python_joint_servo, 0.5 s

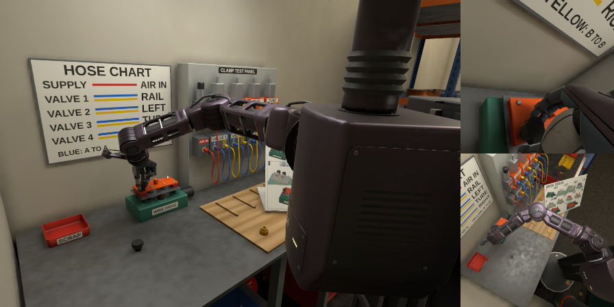R joints 94 55 -117 72 64 -81 113, 530 -464 121, 0 1 -100, 2 -100 -1, 37, tips 13 15 105, 20 64 105, 6 64 105, -8 34 55, -18 33 50. Torso joints 727. Base. Camera 203 325 497, 4 -95 -30, -100 -5 4
arm.servo_j([1.647, 0.958, -2.037, 1.249, 1.120, -1.405, 1.970])
arm.gripper.move(0.037)
arm.move_thumb(0.013, 0.015, 0.105)
arm.move_index(0.020, 0.064, 0.105)
arm.move_middle(0.006, 0.064, 0.105)
arm.move_ring(-0.008, 0.034, 0.055)
arm.move_little(-0.018, 0.033, 0.050)
torso.move(0.727)
base.move(0.000, 0.000, 0.000)

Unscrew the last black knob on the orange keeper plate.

arm.servo_j([1.739, 0.687, -2.454, 0.893, 1.631, -1.428, 2.184])
arm.move_little(-0.017, 0.033, 0.050)
